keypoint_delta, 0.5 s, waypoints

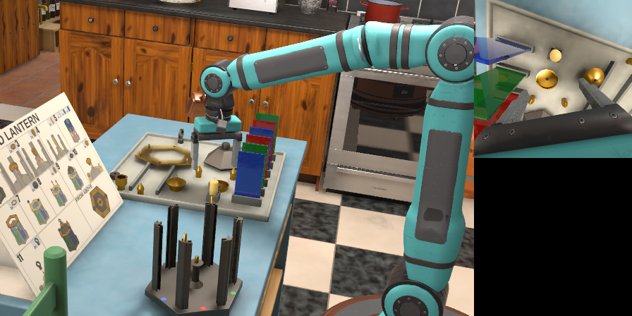R -2 648 1463, 0 100 0, -94 0 -34, 97. Camera 731, 3 39 92, 100 -8 0

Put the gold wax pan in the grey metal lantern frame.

R501557499500501501500501501
